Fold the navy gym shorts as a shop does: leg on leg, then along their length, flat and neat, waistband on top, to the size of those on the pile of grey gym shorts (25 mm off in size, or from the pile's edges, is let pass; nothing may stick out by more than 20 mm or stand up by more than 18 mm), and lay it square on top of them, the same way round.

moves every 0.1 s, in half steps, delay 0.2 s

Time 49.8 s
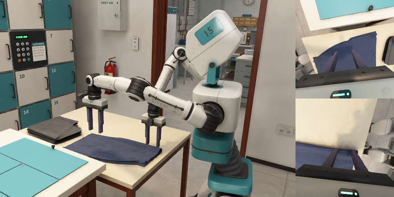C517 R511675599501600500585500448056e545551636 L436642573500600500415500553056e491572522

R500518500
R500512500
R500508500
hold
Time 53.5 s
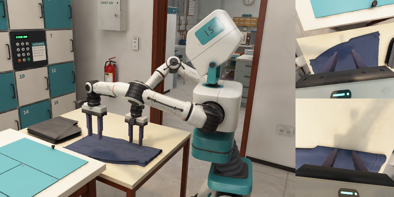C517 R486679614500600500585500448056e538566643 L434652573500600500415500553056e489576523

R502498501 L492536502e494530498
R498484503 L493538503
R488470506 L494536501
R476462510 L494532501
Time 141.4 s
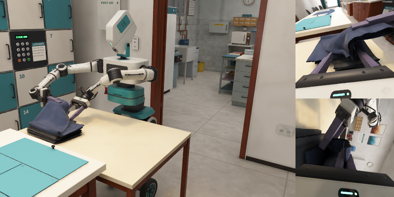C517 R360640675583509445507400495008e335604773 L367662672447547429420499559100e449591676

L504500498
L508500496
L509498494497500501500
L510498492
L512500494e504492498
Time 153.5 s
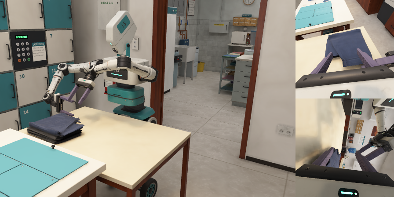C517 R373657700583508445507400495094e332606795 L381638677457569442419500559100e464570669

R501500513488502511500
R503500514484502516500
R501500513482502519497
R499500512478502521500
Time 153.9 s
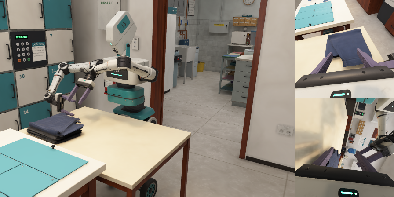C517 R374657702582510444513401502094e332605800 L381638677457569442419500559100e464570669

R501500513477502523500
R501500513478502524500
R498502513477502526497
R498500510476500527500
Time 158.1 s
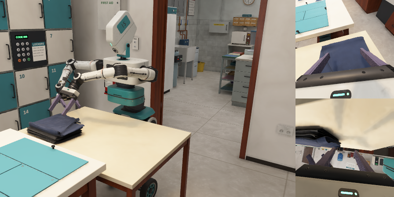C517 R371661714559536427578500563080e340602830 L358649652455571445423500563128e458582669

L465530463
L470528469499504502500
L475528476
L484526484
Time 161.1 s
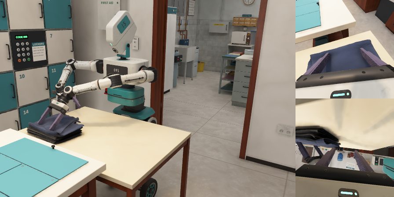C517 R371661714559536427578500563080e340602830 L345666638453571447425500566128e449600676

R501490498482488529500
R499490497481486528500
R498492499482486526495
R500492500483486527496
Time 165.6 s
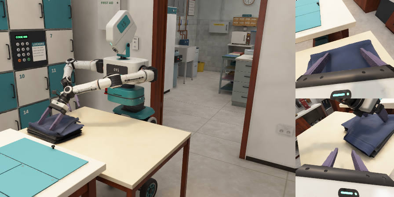C517 R375661708541558429410538479056e339601828 L345666637453571447425500566128e449600676

R502512494494494520500
R502512494496494517500
R503514492497496515500
R503514492498500513500
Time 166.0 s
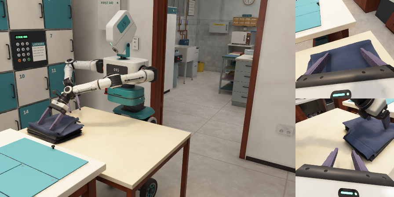C517 R375664707535560428407522472056e339602827 L345666637453571447425500566128e449600676

R502516494500504510500
R503518492500506510500
R503520492502510511500
R502520490502514511500
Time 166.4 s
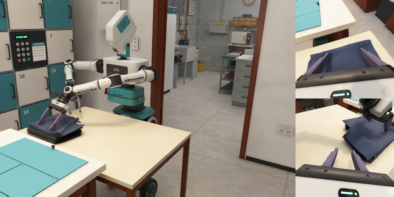C517 R376666706531562428405512471056e338602824 L345666637453571447425500566128e449600676

R502520490503516509500
R501520488503518507509
R498518489503520507500
R500518490503522507518e492520465
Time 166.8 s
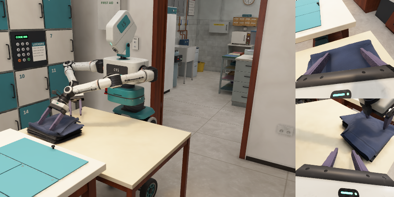C517 R377672704518565427402505480056e336605820 L345666637453571447425500566128e449600676

R500514490502522504500e495520462
R498510489503522502527
R498508492503522499500
R497506493503520499509
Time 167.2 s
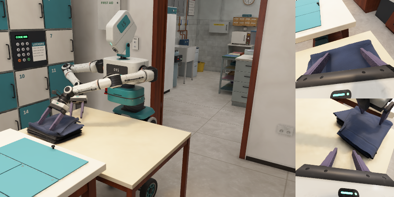C517 R376675701503567426400500496073e335610813 L345666637453571447425500566128e449600676

R496504492502520501500
R496504492503522499509
R497504493503522499500
R497504493503520499509e509540472
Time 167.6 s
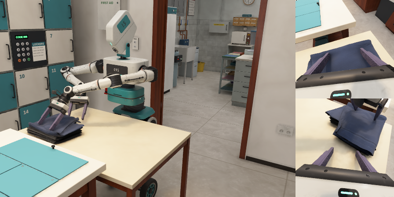C517 R376677700492569428401500512092e335615805 L345666637453571447425500566128e449600676

R497504493502516501500e510546485
R498504496500510500500
R506500492499508497500e494490469
R503500495501508498509e483440444
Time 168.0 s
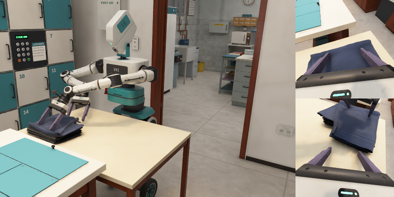C517 R375677698481570431403500526110e336623799 L345666637453571447425500566128e449600676

R493502495502512501500e483434440
R488502496502514501509e496464453
R493504495503514499500e502494465
R497502493501512498500e505504472
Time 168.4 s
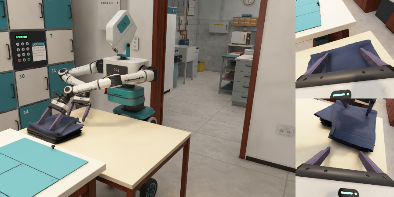C517 R375678697476570433406500533119e334615790 L345666637453571447425500566128e449600676

R497500493500510500500
R495500494500510500500
R496500492500510500500
R494500491499508502500
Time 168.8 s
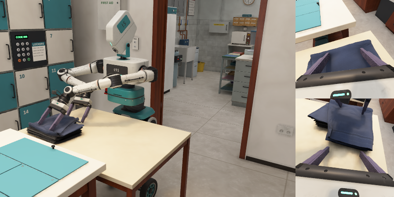C517 R374678696470571436409500542128e335615783 L345666637453571447425500566128e449600676

R494500491497506501500
R493500493497506501500e504498488
R493500493496506502500e502486480
R494500491e502476477
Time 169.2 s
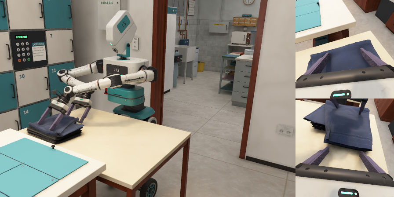C517 R373678694466570437412500547128e336616780 L345666637453571447425500566128e449600676

R496502495499502502500e501480481
Re500488490
R498500499
hold
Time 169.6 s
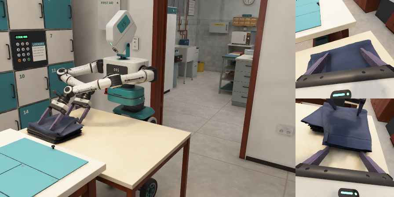C517 R371678693463568437414500550128e336612776 L345666637453571447425500566128e449600676

R500500500
hold
R500500500
R499496497
R498494496
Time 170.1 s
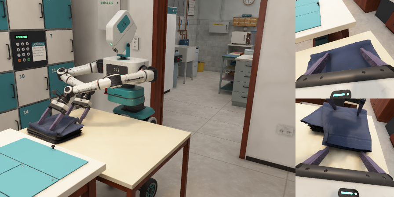C517 R371678693463568437414500551128e336612775 L345666637453571447425500566128e449600676

R496494495
R495492494
R494492491497500501500
R494492491
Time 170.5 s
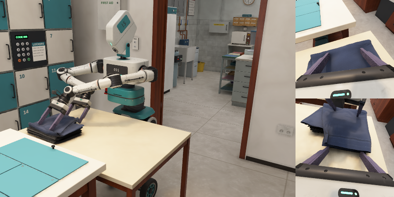C517 R371677692463568437414500550128e336611775 L345666637453571447425500566128e449600676

R496492492497500501500
R497490493496500502500
R498490496496500502500e501492496
R499490497496500502500e500480490
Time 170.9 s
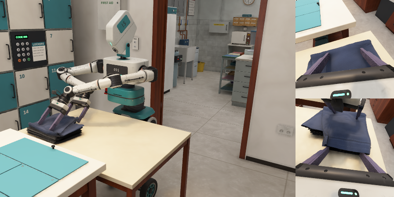C517 R370675690463567436414500551128e336611776 L345666637453571447425500566128e449600676

R499488497496500502500e498472489
R499488497498500503500e499474487
R498488499498500503500e500476490
R498488499496500502500e499480494
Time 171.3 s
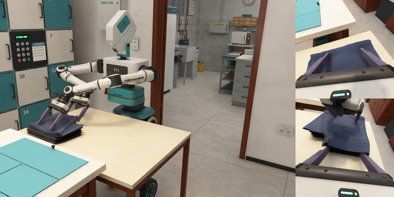C517 R369672689461564434414500550128e335607774 L345666637453571447425500566128e449600676

R499486497e501486496
R499488497497500501500e499486497
hold
hold
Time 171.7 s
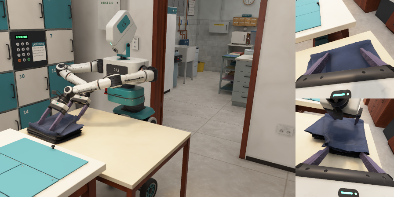C517 R369669689460562432414500550128e336603772 L345666637453571447425500566128e449600676

hold
hold
R498496499 L498500499
R499494497499500502500 L498500496
R499494497 L496502495
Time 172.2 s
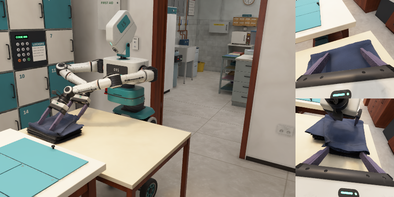C517 R369669689460561432414500550128e336602772 L345666637453571447425500566128e449600676

R499494497 L496502495
R497494498e502490497 L496500495
R497496498499500502500e501488496 L496500495
R498498496e500486493 L496502495
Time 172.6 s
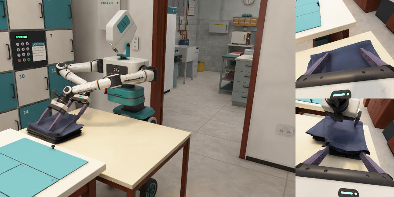C517 R369667688460561431414500550128e336601772 L344666636453571447425500566128e449600677

R498498496e499488497 L498504496
R498496496497500501500e502490494 L496500495
R498498496 L496500495
R498502496 L498504496
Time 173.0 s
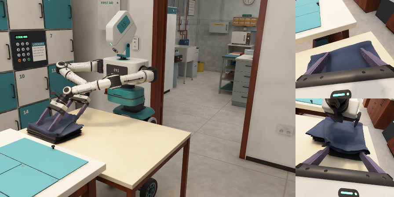C517 R368667688460560431414500550128e336599771 L343666635453571447425500566128e448601677

R498500496e499494497 L497502493
R498498496e505490493
R499498494e501490496 L496502495
R498500496e502496497
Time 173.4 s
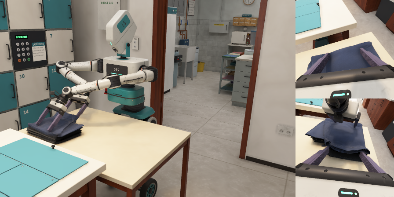C517 R368666687459559430414500550128e336597770 L343666634453571447425500566128e447602678

Re501496498
hold
hold
R502502501 L502494501
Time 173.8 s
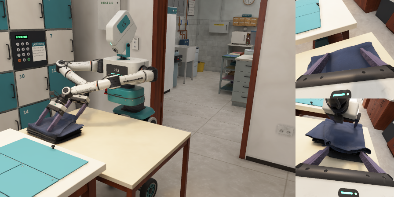C517 R368666686459559430414500550128e336596769 L342666634453571447425500566128e447602679

R502502504e502488494 L503486502
R502502504e505482489 L502486504
R503502502e505486489 L505492506
R502504504e506492492 L508498510
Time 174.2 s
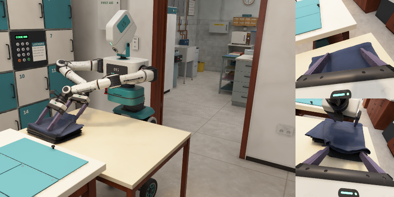C517 R368666687459559430414500550128e337595769 L343664635453570447425500566128e447601678

R501502503e507488490 L508496513
R502502504e503484492 L509500518
R502502504e503484492 L510502517
R503502502e504488491 L508504513
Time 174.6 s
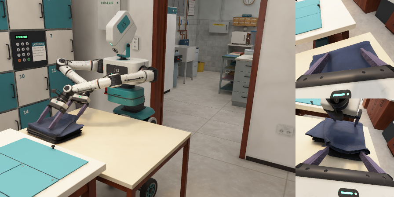C517 R368667687459559430414500550128e338592767 L344664637453570447425500566128e449599676

R503504502e504490491 L504506508
R502502504e508490488 L502506504
R502502504e508488488 L502508504
R502502504e507486490 L502510504
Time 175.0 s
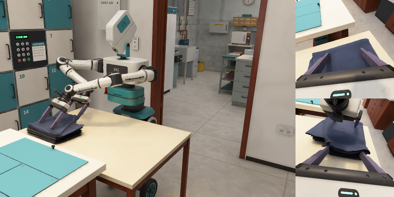C517 R369668688459559430414500550128e339589765 L346665639453570447425500566128e450598675

R502502504e507486490 L501512503
R502502504e507486490 L502512501
R503502502e508488488 L502514501
Re505494493
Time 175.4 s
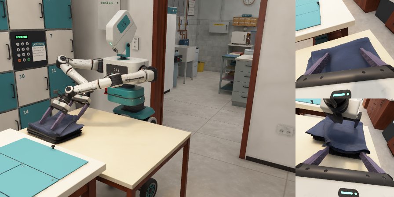C517 R369668689459559430414500551128e340586763 L346666640453570447425500566128e450599675

hold
L499506502
hold
hold
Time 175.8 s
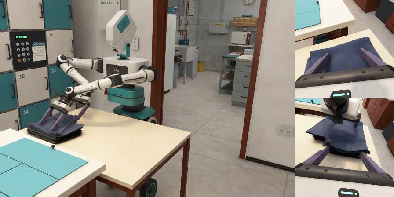C517 R369668689459559430414500550128e341585761 L346667640453570446425500566128e450599675

R498500499 L500504500
L499504497
R498500496 L498504496
R498498496 L496504495
L496504495
